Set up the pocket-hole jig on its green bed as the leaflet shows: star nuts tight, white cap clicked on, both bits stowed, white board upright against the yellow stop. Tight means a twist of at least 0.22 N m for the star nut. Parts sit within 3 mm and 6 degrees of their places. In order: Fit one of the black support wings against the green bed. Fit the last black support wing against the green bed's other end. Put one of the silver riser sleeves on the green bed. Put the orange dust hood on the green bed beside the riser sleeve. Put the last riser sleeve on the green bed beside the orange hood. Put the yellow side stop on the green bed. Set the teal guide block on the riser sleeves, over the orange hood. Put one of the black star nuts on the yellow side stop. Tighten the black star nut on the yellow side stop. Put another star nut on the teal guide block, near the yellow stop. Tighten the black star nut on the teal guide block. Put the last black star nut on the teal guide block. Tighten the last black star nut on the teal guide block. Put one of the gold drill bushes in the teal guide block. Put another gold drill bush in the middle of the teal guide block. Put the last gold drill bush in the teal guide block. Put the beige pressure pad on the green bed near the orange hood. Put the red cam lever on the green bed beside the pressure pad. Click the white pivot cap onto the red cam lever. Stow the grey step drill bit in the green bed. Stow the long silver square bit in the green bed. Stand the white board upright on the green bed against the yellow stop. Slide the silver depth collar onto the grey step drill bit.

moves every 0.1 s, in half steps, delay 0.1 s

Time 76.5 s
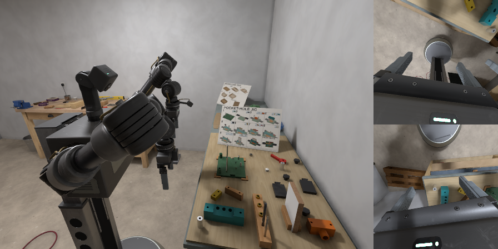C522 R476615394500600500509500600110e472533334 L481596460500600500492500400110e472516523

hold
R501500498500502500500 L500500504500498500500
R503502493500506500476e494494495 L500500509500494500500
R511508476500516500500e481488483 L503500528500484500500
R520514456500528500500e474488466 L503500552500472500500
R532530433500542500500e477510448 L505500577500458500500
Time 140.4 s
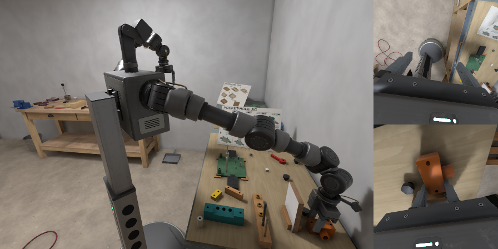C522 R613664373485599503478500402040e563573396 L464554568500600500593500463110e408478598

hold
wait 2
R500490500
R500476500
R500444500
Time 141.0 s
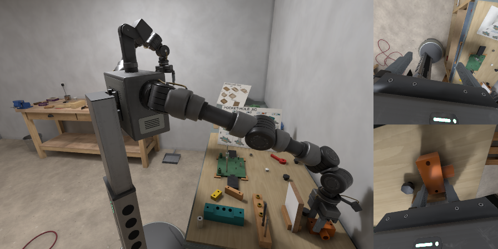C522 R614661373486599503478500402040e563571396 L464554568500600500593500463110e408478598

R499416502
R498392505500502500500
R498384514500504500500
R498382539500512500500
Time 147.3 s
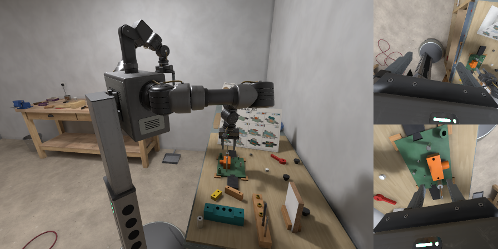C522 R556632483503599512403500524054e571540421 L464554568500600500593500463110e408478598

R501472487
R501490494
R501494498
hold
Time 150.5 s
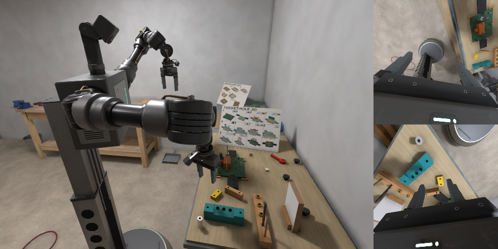C522 R516628406507599509425500567054e499537345 L475554526500600500565500424110e440477579

R494502493 Le495506498
R492506483499500502500
R482514461496502505500
R472522441493502506500
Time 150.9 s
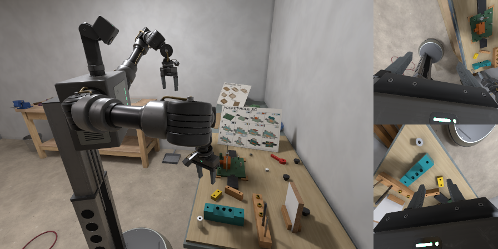C522 R515629404507599508426499567054e498539342 L474554526500600500565500424110e439478578

R462538424490502507500
R460550418490502507500
R465568427492502507500
R473580444495502506500
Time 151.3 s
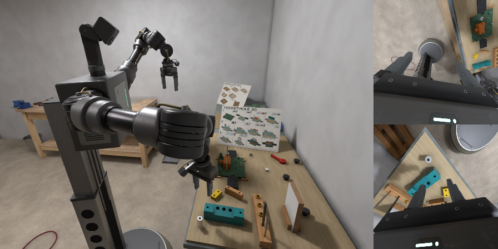C522 R508636390503600503427500568054e493544334 L474554526500600500565500424110e439478578

R482580463496502505500e490542489
R489564480
R497540492
R499522497
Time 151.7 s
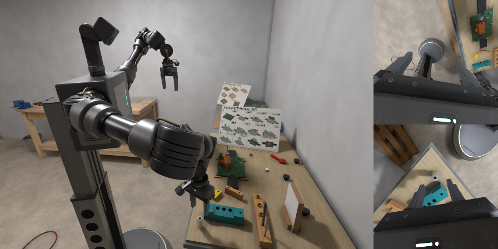C522 R505651384500600500427500568054e491551333 L475554526500600500565500424110e439478578

R500508500
hold
hold
hold
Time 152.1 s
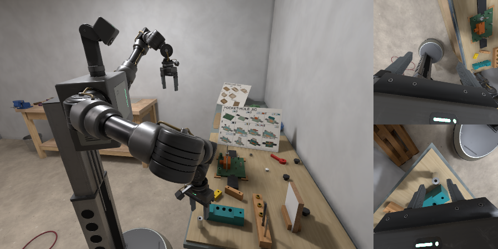C522 R505652384500600500427500569054e491552333 L475554526500600500565500424110e439478578

R500506500
R498512499497500501500
R498528499
R500538500500500500480
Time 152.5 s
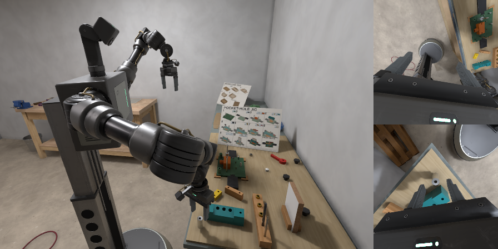C522 R505655383500600499427500569054e492553334 L474554526500600500565500424110e439478578

R501544498
R500536500
R500524500
R499514502
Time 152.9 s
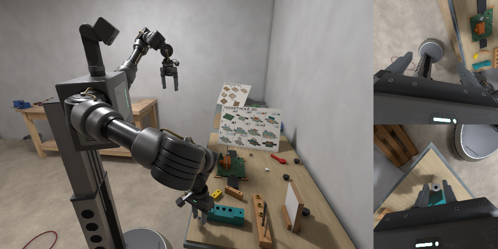C522 R505661383500600500427500569034e491558334 L475554525500600500565500424110e439478578

hold
hold
hold
R500500500500500500466
hold
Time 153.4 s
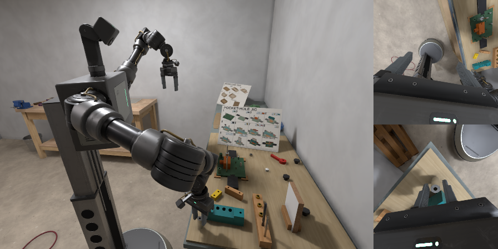C522 R505662384500600500427500569034e491559335 L475554526500600500565500424110e439478578

hold
hold
hold
hold
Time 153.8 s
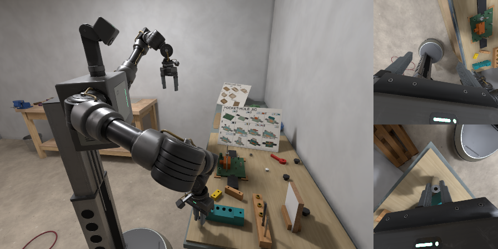C522 R505662384500600500427500569020e491559335 L475554526500600500565500424110e439478578

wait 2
R501486498
R506468496500498500500
R515426491500496500500
R523392488500496500500e497426483
R526380486498496499500e495418482
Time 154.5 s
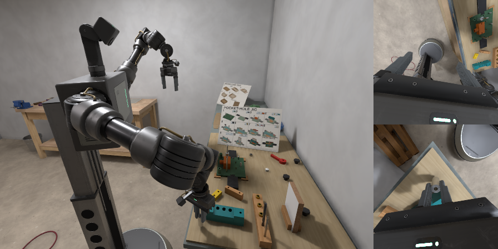C522 R507650382500600500426500567020e491551332 L475554526500600500565500424110e439478578

R523398488497496501500e496428489
R515434491499496502500
R510466493
hold
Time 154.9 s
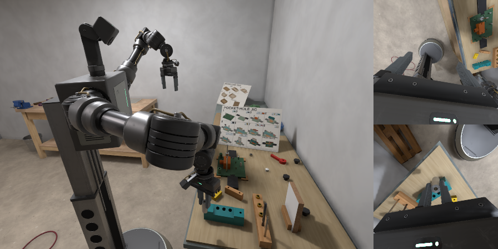C522 R510636381500600500424500566020e490541330 L474554526500600500565500424110e439478578

hold
hold
hold
hold
